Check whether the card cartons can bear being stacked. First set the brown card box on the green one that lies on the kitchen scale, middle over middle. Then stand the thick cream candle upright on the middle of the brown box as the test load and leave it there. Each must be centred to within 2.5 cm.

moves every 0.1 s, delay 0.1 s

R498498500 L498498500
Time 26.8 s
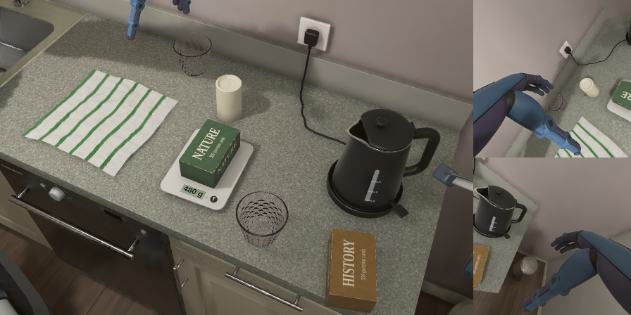C551 R590642329500600500570500572116t515473639i523611642m506611642r489611637e513597204 L462643452500600500430500428116t515527639i523389642m506389642r490388637e338634481

L502500494t500497501i500504500m500504500r500504500
L508503485t500496502i500505500m500505500r500505500
L516508474500502500500i500505500m500505500r500505500
R499498499 L523511464501504499500t500496502i500501500m500501500
L526512458501506499500t500498501i500501500m500501500e536500495
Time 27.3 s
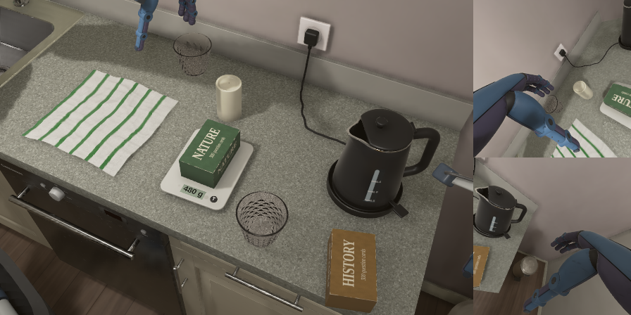C551 R589642329500600500570500572116t515473639i523611642m506611642r489611637e513597204 L467646444500600500429500430114t515523640i523394642m506394642r490394637e344635481

L527513456501508498500t500499500i500501500m500501500e536501493
L526512456501510498500e535504493
L526513457501511498500e536506492
R498497501 L527512457501512497500
L527514457501512497500
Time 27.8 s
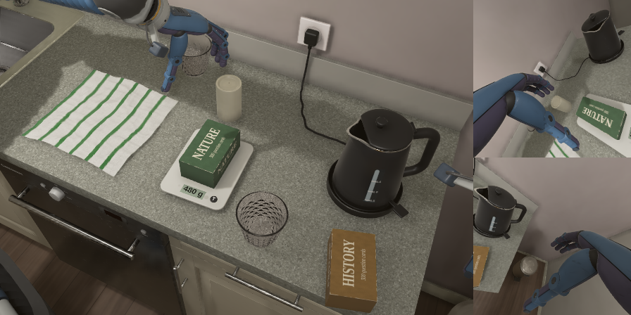C551 R590642328500600500570500572116t515473639i523611642m506611642r489611637e512596204 L483653421503600503418504443112t515522640i523395642m506395642r490394637e362635477

L528513457501512497500
L529513458501512497500e537508487
L530513460501513497500e537508485
L531512461501513497500e536511485
L533511462500512497500e537511483
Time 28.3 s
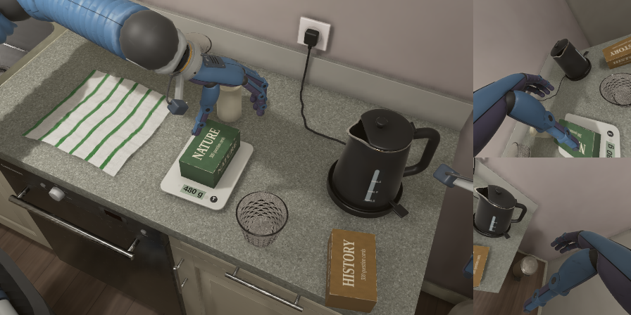C551 R590642329500600500570500572116t515473639i523611642m506611642r489611637e513597204 L500662398508600504407509464112t515522640i523395642m506395642r490394637e382639471

L534513463500512497500e536512482
L535514465501512497500
R498497500 L536512466500512496500
L537513467500512496500
L537513468500512497500e533515478
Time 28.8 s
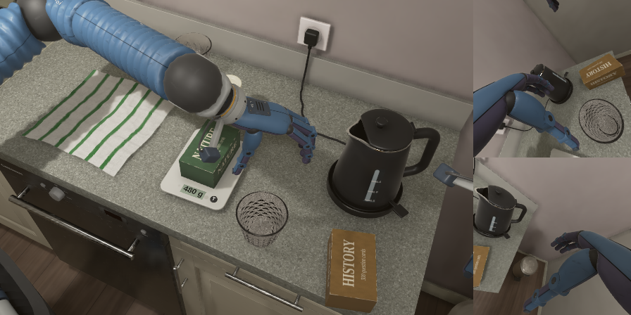C551 R590642329500600500570500572116t515473639i523611642m506611642r489611637e512596204 L520669379513599502402514486112t515522640i523395642m506395642r490394637e400645461

L538512468500512497500e532512476
L538513468500512496500e531514475
L537513468500512496500e530515474
L536517468499510497500e531519472
L535519469499508497500e531519470
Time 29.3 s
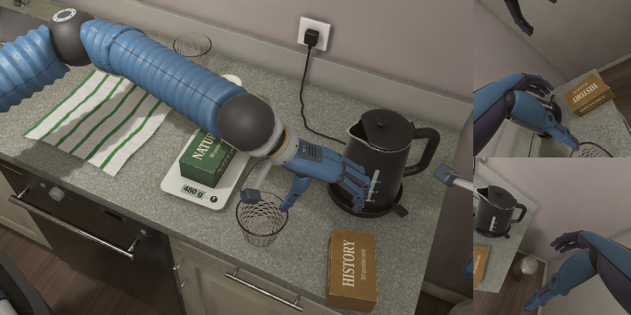C551 R590642329500600500570500572116t515473639i523611642m506611642r489611637e512596204 L541677361518598499402518508112t515522640i523395642m506395642r490394637e417651448

L534522469499506498500e528513470
L527520474500504498500e524498473
L518516481e516487480
L509509490e510489487
L503502497e505495493
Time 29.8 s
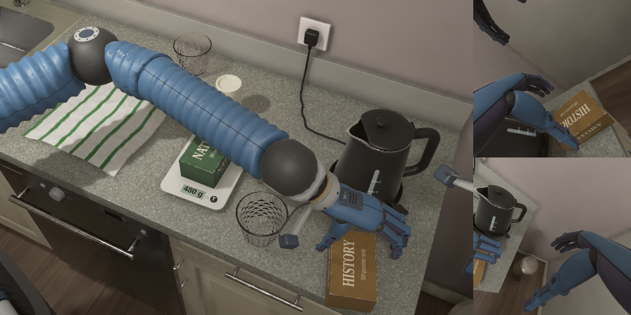C551 R590642329500600500570500572116t515473639i523611642m506611642r489611637e512597205 L556689347520598497403520516112t515522640i523395642m506395642r490394637e429652435

hold
hold
hold
hold
L498497499
L497496499
